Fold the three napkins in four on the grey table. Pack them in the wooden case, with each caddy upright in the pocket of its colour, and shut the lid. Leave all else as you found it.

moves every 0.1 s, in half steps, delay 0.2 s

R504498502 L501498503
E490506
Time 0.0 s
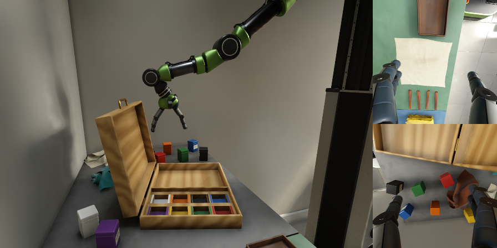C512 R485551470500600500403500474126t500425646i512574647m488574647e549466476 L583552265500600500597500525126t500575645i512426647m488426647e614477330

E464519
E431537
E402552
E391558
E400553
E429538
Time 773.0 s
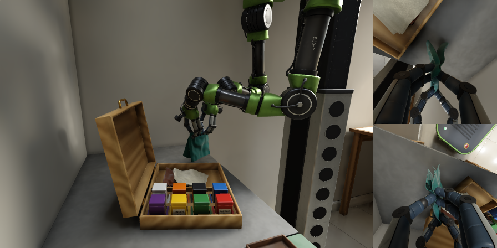C512 R527560483479597490565506425000t500493643i512508645m488508645e609515538 L513560470515596523437491578000t500506643i512492646m488491646e597517415

R503500501
hold
hold
hold
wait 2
R499506503 L497508503
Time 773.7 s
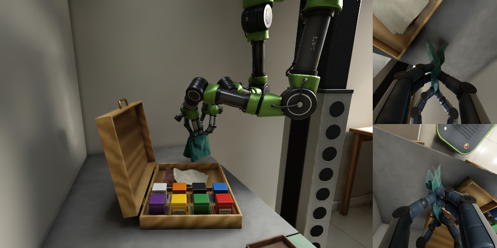C512 R527560483479597490565506425000t500493643i512508645m488508645e609515538 L513560470515596523438491578000t500506643i512492646m488491646e597517415

R494514508 L493518509
R485526518 L485528516499500503500
R478534527 L477534525
R472536533 L471536532498500501500
R467534537498500501500 L467536537
R465534540497500499500 L464534541497500499500
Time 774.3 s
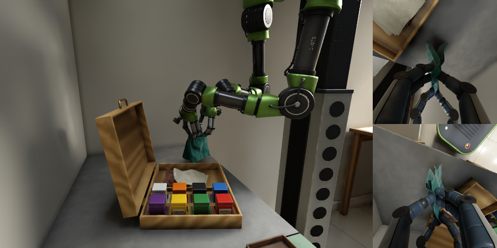C512 R525564485479597490565506425000t500493643i512508645m488508645e610515538 L511564472515596523438491578000t500506643i512492646m488491646e594517416

R465534540 L464534541497500499500
R465536540497500497500t500503499i500497499m500498499 L465534540497500497500
R467538537497498497500 L467536537497500497500t500496498i500504498m500504498
R467540537495498498500i500498499 L468540535495502498500t500497499i500504499m500503499
R469540537495498498500i500497499 L468542535495502498500t500495498i500505498m500505498
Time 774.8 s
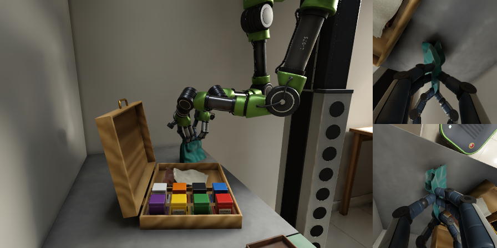C512 R518571493480597488566504425000t500493643i512508645m488508645e612515535 L504571480516596521438493578000t500506643i512492646m488491646e585516420

R469542537495500498500i500498499 L468542535495502498500t500496499m500504499
R469542537497500497500 L466540536497502497500t500494498m500505498
R469542537497498497500i500497499 L468540535497502497500t500493497i500507497m500506497
R466540536497498497500 L469540537497502497500t500491496i500508497m500508497
R468542535496498495500t500504499i500496499m500496499 L469542537495500498500t500490495i500510496m500509496
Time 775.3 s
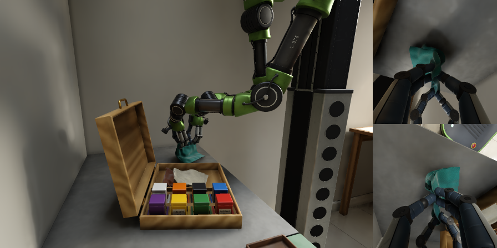C512 R512578499483597485566500425000t500494643i512508645m488507645e612516530 L498578486519597518438497579000t500506644i512492646m488491646e575512426

R470540534t500506497i500495498m500495498 L468540535495500498500t500488494i500511495m500510496
R473534531497500497500t500502499i500497499m500498499 L472534529497500497500
R479528524497500499500t500502499 L478526523497502497500
R486516515497500499500 L486516515
R494508508
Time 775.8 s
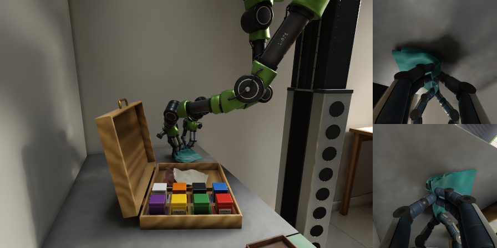C512 R505587507486597482567496426000t500494643i512508645m488507645e607517526 L491587494522597515439502579000t500505643i512492646m488492645e562505434

Lt500493497i500507497m500506498
Lt500497499i500504499m500503499
hold
hold
L501498497i500505498
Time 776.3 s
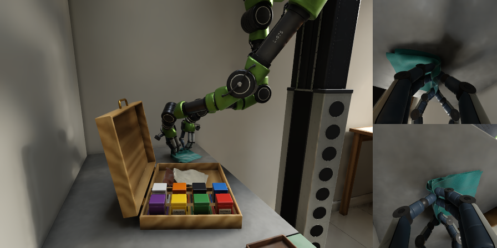C512 R503589509487597481567495426000t500494643i512508645m488507645e606517525 L489590496523596513440503580000t500506644i512492646m488492646e558502437

Lt500496498
R503492497 L505492496501498502500
R508480493503500503500 L508480493503498503500
R513462489504500505500 L513462489504498505500
R519444483506502506500 L517444483506498506500
R522432477509502507500 L522430477509496507500
R526426472509502507500 L525426470509496507500t500494498i500506498m500505498
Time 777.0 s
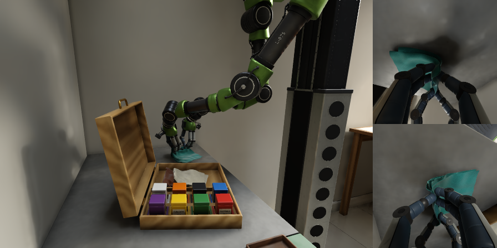C512 R504587509486597482567496426000t500494643i512508645m488507645e607517526 L490587495521597515439501579000t500506644i512492646m488492646e561504435

R527426467509498507500 L530424466510492509500t500493497i500507497m500506498
R526428465507492508500 L531426461510488509500t500491496i500508496m500508497
R528430465506488506500 L534430458510484509500t500490495i500510496m500509496
R528432465504486505500 L535432456507482508500t500488494i500511495m500510495
R528434460504486505500 L538436452507482508500
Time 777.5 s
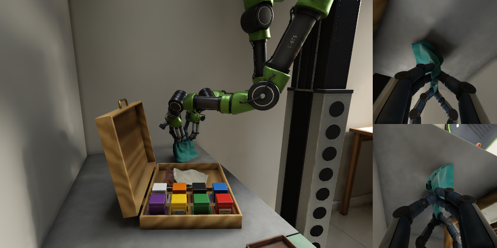C512 R509573503480597488568504427000t500494643i512508645m488507645e611516529 L494572489514597522435492576000t500506644i512492646m488492646e574512427

R530438460504486505500 L539438450507482508500
R531444455504486505500 L543444447507480508500
R532450453504484505500 L544450444507480508500
R533458450504482505500 L547458441507478508500
R534466447504480505500 L550466438505476509500t500488494
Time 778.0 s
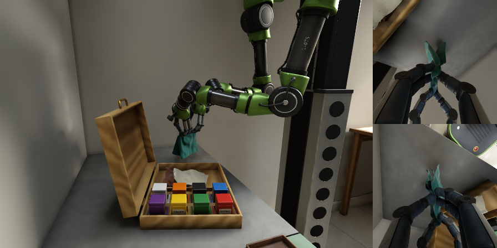C512 R513561496478597489574509433000t500494643i512508645m488507645e613515533 L500561481506596528428485568000t500506644i512492646m488492646e589516419

R536474447503478503500 L553474434505474507500m500510496
R537478444501476502500 L555478434502474506500
R539482444501474502500 L555482434502474506500t500490495i500509496m500508497
R539484442501474502500 L555484434501476504500t500494498i500506498m500505498
R539486442503476503500t500503499m500497499 L557486435501476504500t500496499i500504499m500503499
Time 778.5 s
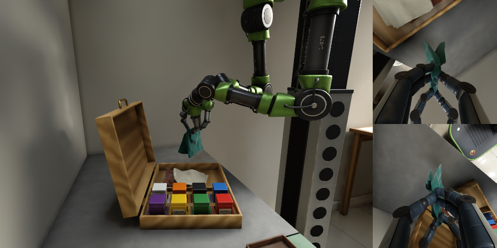C512 R519555486477597488582512443000t500494643i512508645m488507645e612515537 L509555469496595531419479555000t500506644i512492646m488492646e606518412

R539488442503476503500 L557488435501476504500i500505498
R539490442501476502500 L557490435499476504500m500504498
R539492442501476502500 L557492435500476506500t500495498
R541492441501476502500 L557494435499476504500
R541494441501478502500 L557496435501478502500
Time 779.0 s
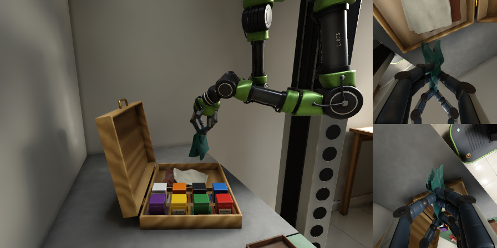C512 R527552473478596486590515459000t500494643i512508645m488507645e609515540 L521552455488594531411475539000t500506644i512492646m488492646e623515406

R542498438500480500500 L555498434500480500500
R539500437499482498500m500498499 L552498432497482497500
R539500435499482496500m500497499 L550500433496484495500
R538500433499482496500t500505498i500495498m500496499 L550500431496486495500
R540500433499484496500t500506497m500495498 L550502431496488495500
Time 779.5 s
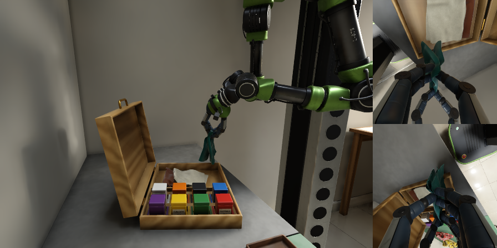C512 R534552461479596483595516472000t500494643i512508645m488507645e605515540 L531551442482594529407475526000t500506644i512492646m488492646e640510405

R540502433497484499500t500508496i500493497m500494497 L552500431496488495500
R543502436497484499500t500509496i500492497m500492497 L553502434495488493500
R545502437497482497500t500510495i500491496m500491496 L556502437495486493500
R551506446496482495500 L562506446495486491500
R557510456495482493500t500510495 L568510459493486487500
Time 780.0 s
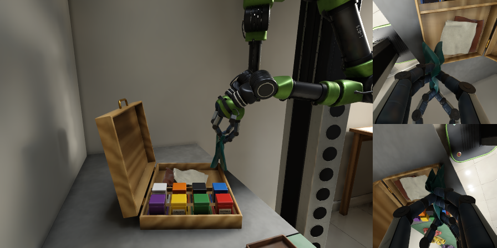C512 R542552448482596480597514483000t500495643i512507645m488507645e600517536 L540552428484595525404479518000t500506644i512492646m488492646e652504413

R558522473494484489500 L568522471493490486500
R557538488493488487500 L563536486492496484500
R545548497493492487500t500506498i500495498m500495498 L549548495493500486500
R530548500t500502499i500498499m500498499 L530550500
R515538501t500504499i500497499m500497499 L515540501
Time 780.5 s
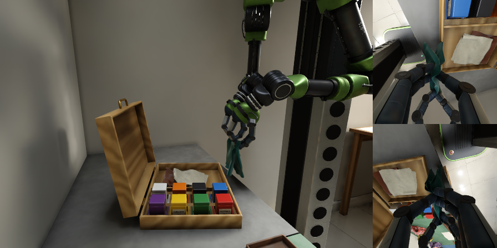C512 R553556441490596476599509493000t500495643i512507645m488507645e598517535 L553556421490597520402487512000t500506644i512492646m488492646e660498422

R507524502t500502499i500497499m500498499
hold
Rm500497499
Rt500503499
R500500500
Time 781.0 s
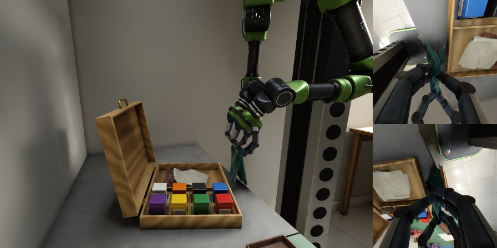C512 R556562441493596474600506494000t500494643i512507646m488507645e598516538 L556562421493598519401490513000t500506644i512492646m488492646e661497422

hold
L500500500
hold
L498502501
hold
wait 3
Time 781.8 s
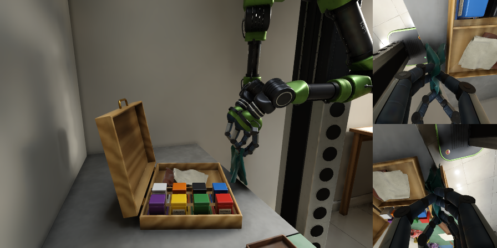C512 R556562441493596474600506494000t500494643i512507646m488507645e598516537 L556562421493598519401491513000t500506644i512492646m488492646e661497421

R492506501502500499500 L492506503501500502500
R484514502 L484514502503500501500
R467522501506500498500 L469522503504500501500
R454526502505500496500 L455526499506500498500
R442526499507500495500 L444526499507500495500
R436524499507498495500 L436524499507502495500
R434522498504498494500 L434522498507502495500
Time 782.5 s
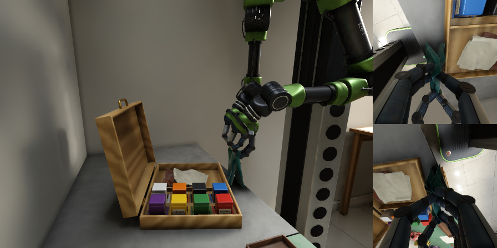C512 R553564441494597475600505494000t500494643i512507646m488507645e599517535 L553564421493598520401490513000t500506644i512492646m488492646e657500421

R434520500504498494500 L434520498506502494500
R434520498502500495500 L434520498506502494500
R434520500504500494500 L434518498504502494500
R434518498502498495500 L434518498504502494500
R434520500502498493500 L434518498504502492500
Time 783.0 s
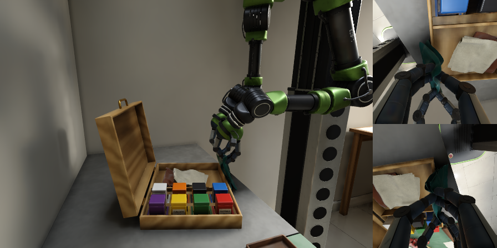C512 R539569441498598479600501495000t500494643i512507646m488507645e597517528 L539569421497597525401493514000t500506644i512492646m488492646e643509419

R434520500502498493500 L434518498504502492500
R432520501504500492500 L434520498504502492500
R434520500503498490500 L434520498505502490500
R434522498504498488500 L434522500504504488500
R434524500505498485500 L434524500505504485500
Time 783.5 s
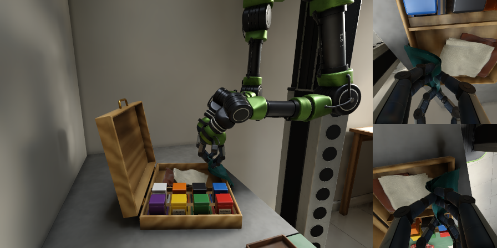C512 R526573441504598481600496496000t500494643i512507646m488507645e593518520 L526573421502596528401498515000t500506644i512492646m488492646e628514416

R434524500505498483500 L434524500505504483500
R436524499504496482500t500504499m500496499 L435526498505506483500
R438526499502496482500t500503499m500497499 L438526499502506482500
R447522500502496482500t500504499i500496499m500496499 L446522498501506485500
R458518500502498487500t500503499 L458516500500504487500t500494497i500507497m500506498
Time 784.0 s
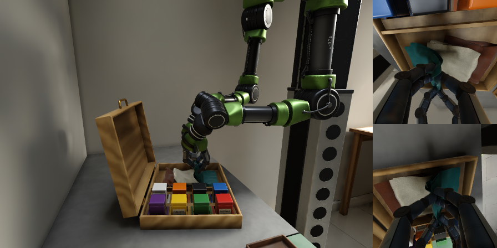C512 R513578441514598484599485498000t500495643i512507646m488507645e583516511 L513578421513594531402507518000t500506644i512492646m488492646e609517413

R473510501t500505498i500495498m500495498 L475510501501502491500t500495498i500506498m500504499
Rt500504498m500496498 L488504502
L496500501
hold
Rm500496499
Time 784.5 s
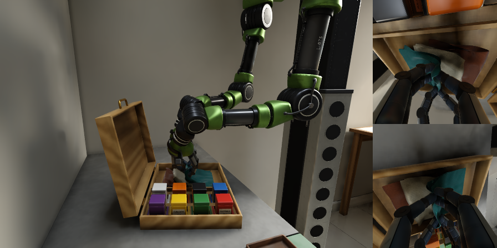C512 R505582440523596485597477499000t500495644i512507646m488507646e575514505 L505582421522593531403516521000t500506644i512492647m488492646e596517412

hold
hold
hold
R503498503 L503498501
hold
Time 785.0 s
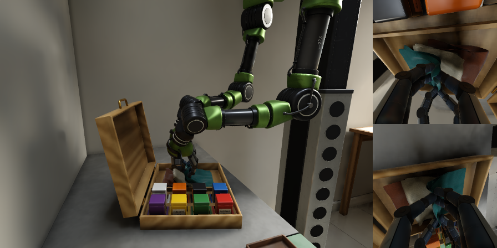C512 R505582440523596485597477499000t500494644i512507646m488507646e574514505 L505582421522593531403516520000t500506644i512492647m488492646e595517411

hold
L503496501m500505498
hold
hold
hold
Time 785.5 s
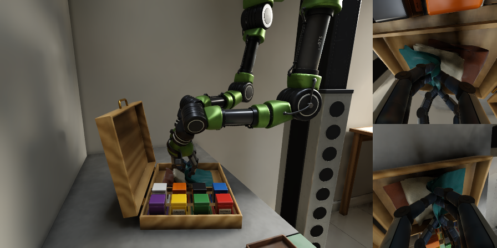C512 R505582441523596485597477499000t500494644i512507646m488507646e575514505 L505582421522593531403516520000t500506644i512492647m488492646e596517411

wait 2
R494502502499500496500 L496502501499502496500
R488504502499498492500 L490506501497504492500
R481506500500498487500 L483508500498506488500
R481508500499498485500 L481508500499506485500m500504498
R483504500500498487500t500501499i500498499m500498499 L481504500t500498499i500503498m500502499
R488502502t500496501i500502500m500503500 L487500500499502492500t500503500i500499499m500499500
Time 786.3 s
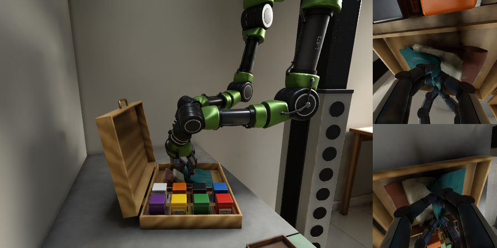C512 R504582441526595485597474500000t500494644i512507646m488507646e572513504 L504583421525592530404519522000t500506644i512492647m488492646e592517411

R492498501t500490502i500508501m500508501 L492496501t500510501i500493500m500493501
R496496501t500492502i500506501m500506501 L496496501t500507501i500496500m500496500
R496494501t500489501i500510501m500510501 L496496501t500511501i500490501m500490501
R496494501t500496500i500504500m500504500 L496496501t500504500i500496500m500496500
R496494501t500491500i500509500m500509500 L496494501t500509500i500491500m500491500
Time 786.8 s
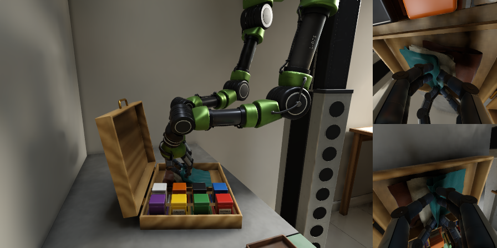C512 R501583441531594485595468501005t500489645i512511646m488511646e568511502 L502583421531591529406524523005t500511645i512489646m488489647e586516411

R498494501t500497500i500503500m500503500 L498492501501500502500t500503500i500497500m500497500
R498492501499500503500t500492500i500508500m500508500 L498492501t500508500i500492500m500491500
R500490500499500504500t500497500i500503500m500504500 L500490500501500504500t500503500i500496500m500496500
R500488500t500492500i500508500m500508500 L501488502499500504500t500508500i500492500m500492500
R500484500500502506500t500497500i500503500m500503500 L501484502500498506500t500503500i500496500m500497500
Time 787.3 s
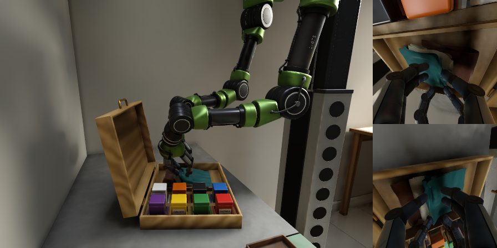C512 R500582441531594485595469501025t500478646i512520647m488520647e567511502 L500582421530591529406524523025t500522646i512480647m488480647e586516410

R501478502501502508500t500493500i500507500m500507500 L501478502499498509500t500507500i500493500m500493500
R501470502500502511500t500497500i500503500m500503500 L500470500500496511500t500503500i500497500m500497500
R501460504499502515500t500496500i500505500m500504500 L501458497498496513500t500504500i500496500m500496500
R504450505499502520500 L503450497500494517500
R508440510500504523500 L508440493499492522500
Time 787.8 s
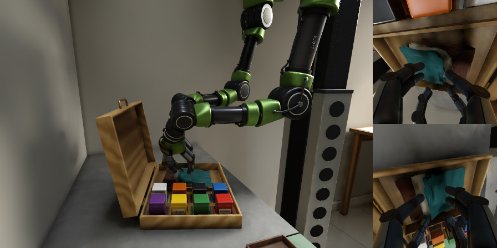C512 R500579441527595485596473500042t500470646i512528647m488529647e569512503 L500579421526592530405520523042t500530646i512471647m488471647e588516411

R513434512501504525500 L514434491501492525500
R518432515499504526500 L520432491501492525500
R522434513499504526500 L523434492500492523500
R523446511499504522500 L523446494499494522500
R520458508500504517500 L520458495500494517500
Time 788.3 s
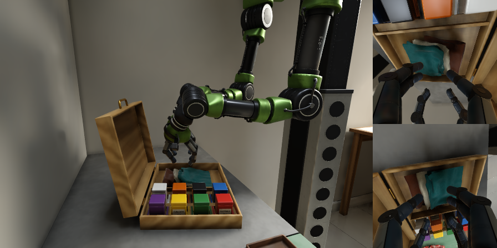C512 R501568442512598484599488498046t500468646i512531647m488530647e577515507 L501568419511595530402506518046t500532646i512469647m488469647e598517412

R515474505 L514474497
hold
hold
hold
hold
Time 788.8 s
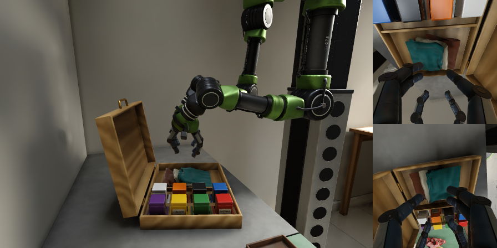C512 R504560443501599484600498496046t500468646i512531647m488530647e583516511 L504560418500595530401495514046t500532646i512469647m488469647e606518413

R499482498 L508490482500498500500
R495464498501498502500t500501500i500499500 L516480460500496500500
R489440493 L523470432500492500500
R484426491m500499500 L527462414501490502500
R480416486501498502500i500499500 L531458402501488502500
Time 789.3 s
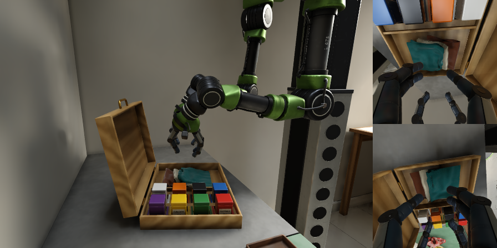C512 R503558443501599484600499496046t500468646i512531647m488530647e582516511 L505559416500595531401495513046t500532646i512469647m488469647e606518413

R478414485t500501500i500498500 L533458395500488500500
R474412482 L532458393500488500500
R474414482501498502500m500499500 L532460393500488500500
R471414478t500501500 L534462392500488500500
R469414477501498502500i500499500 L536466394500488500500
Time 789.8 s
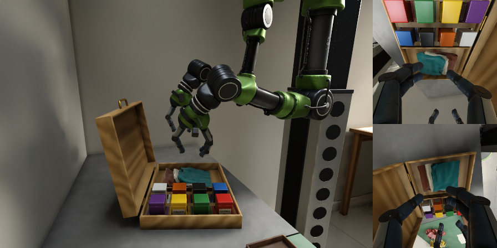C512 R499543441500599484600500497043t500469646i512529647m488530647e577514506 L510552397497595531400495506046t500532646i512469647m488469647e606518414

R465414474t500501500m500499500 L538468391500488500500
R465416472501498502500 L538468391500488500500
R461420469t500501500i500499500m500498500 L538470391499488498500
R459426468501498502500m500499500 L538470391499488498500
R454430466t500505499i500496499m500496499 L538474391499488498500
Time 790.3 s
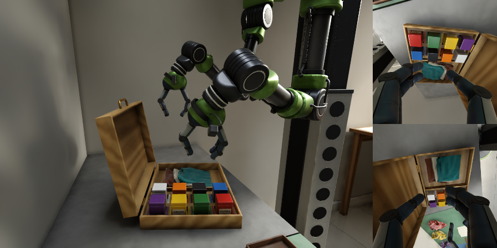C512 R493527436499599485600501498041t500470646i512528647m488529647e568510497 L516545376494595532400494497046t500532646i512469647m488469647e602518411

R451434464501498502500t500501500i500499500m500499500 L538474391500488500500
R446436462t500501500i500499500m500499500 L539474390500488500500
R443438459501498504500t500501500i500499500 L540476392500488500500
R438444456t500501500i500499500m500499500 L539476390500488500500
R435452455 L539478390500488500500
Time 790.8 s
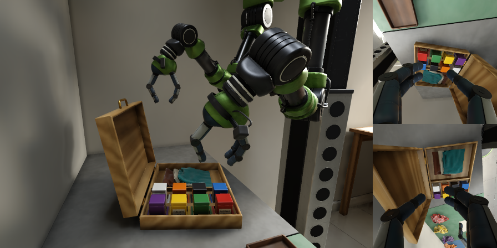C512 R483514429498599485600502499037t500473645i512526647m488526647e557502488 L522540354491594532401494489046t500532646i512469647m488469647e596517403

R431464457 L539478390500488500500
R428474458499498503500i500499500 L540478392500488500500
R426482459t500501500m500499500 L542478392500488500500
R424488459499498504500 L543480393500488500500
R428496464t500504499i500497499m500497499 L540482399500488500500
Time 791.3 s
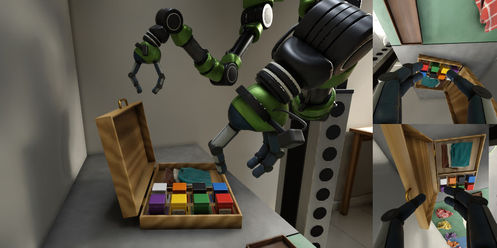C512 R470505420497599486600503500035t500474645i512526647m488526647e546491479 L529537333488594532402494481046t500532646i512469647m488469647e592514390

R435504468t500501500i500499500m500499500 L535484409500490500500
R448508474 L529488426500492500500
R461510480 L522490443500494500500
R475506490t500499500 L515492465
hold
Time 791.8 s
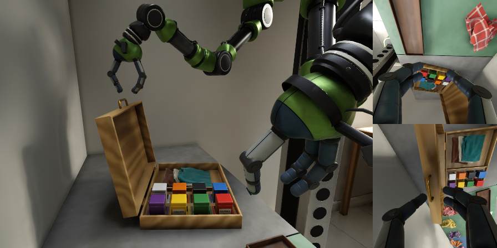C512 R456505412496599486600504501031t500476645i512524646m488524646e538480474 L536534313486594532404494474046t500532646i512469647m488469647e590510377

hold
L504498501
R503498503
hold
hold
hold
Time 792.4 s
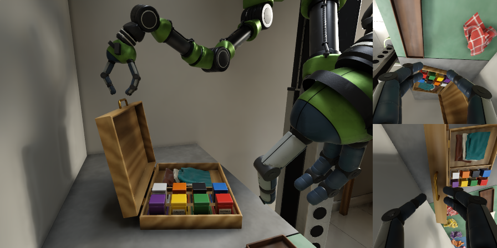C512 R453506411496599486600504501032t500475645i512524647m488524647e536478473 L537533308486594531404494472046t500532646i512469647m488469647e590508373

hold
L502496506
hold
hold
L503498503
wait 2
R503508501t500502500i500498500m500498500
R503516501t500505499i500495499m500496499
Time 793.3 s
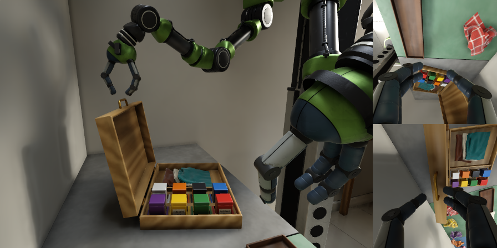C512 R453506411496599486600505501032t500475645i512524647m488524647e536478473 L538533308486594531404494472046t500532646i512469647m488469647e590508374

R504524501t500502500i500498500m500498500
R504526501t500506499i500495499m500495499
R504526501t500501500i500499500m500499500
R504522501t500505499i500495499m500496499
R504516501t500499500i500500501m500501500
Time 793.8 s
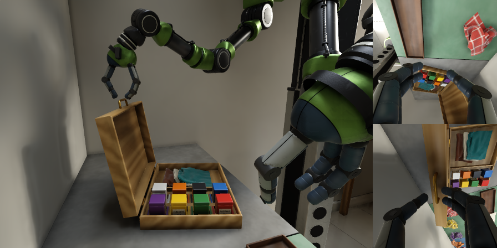C512 R453509410496599486600505501026t500478645i512521646m488521646e536479473 L538533308486594531404494472046t500532646i512469647m488469647e590508374

R503510503t500505499i500496499m500496499
R503504503501500502500t500500501i500500501m500499501
Rt500503500i500497499m500498500
Rt500498501i500501501m500500501
Rt500502500i500498500m500498500
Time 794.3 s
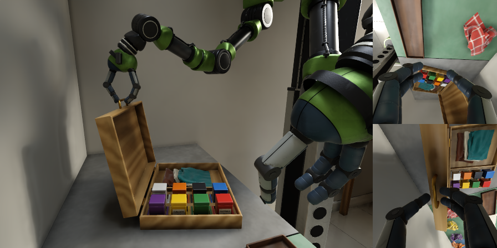C512 R453513410495599486600505501018t500482644i512517646m488518646e537480473 L538533308486594531404494472046t500532646i512469647m488469647e590508374

Rt500501501
Rt500503499i500497499m500498499
Rt500509497i500493498m500493498
Rt500501500i500499500m500499500
Rt500504499i500497499m500497499
Rt500495502i500503501m500502501
Ri500503501m500502501
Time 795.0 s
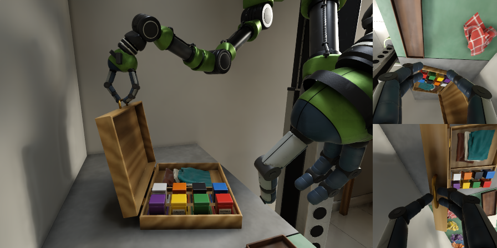C512 R453513410495599487600505501007t500488643i512512645m488513645e537480473 L538533308486594531404494472046t500532646i512469647m488469647e590508374

hold
hold
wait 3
R504498505
hold
hold
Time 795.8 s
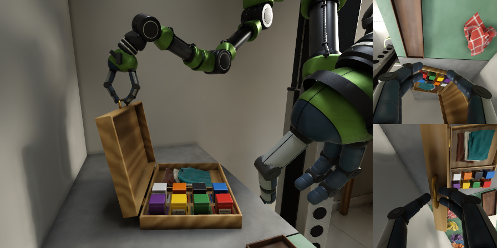C512 R453513410495599487600505501015t500484645i512515646m488515646e537480473 L538533308486594531404494472046t500532646i512469647m488469647e590508374

hold
Rt500504500i500496500m500497500
Rm500496500
Rt500505500i500496500
Rt500505500i500495500m500496500
Rt500505500m500496500
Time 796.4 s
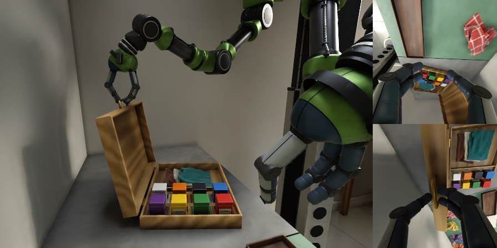C512 R453513410495599486600505501010t500486645i512513646m488513646e537480473 L538533308486594531404494472046t500532646i512469647m488469647e590508374

Rt500499500i500495500m500496500
Rt500501500i500499500m500499500
Rt500507497i500495498m500496498
Rt500514494i500492496m500492496
Rt500517491i500489494m500489495
Rt500516492
Ri500488495m500489495
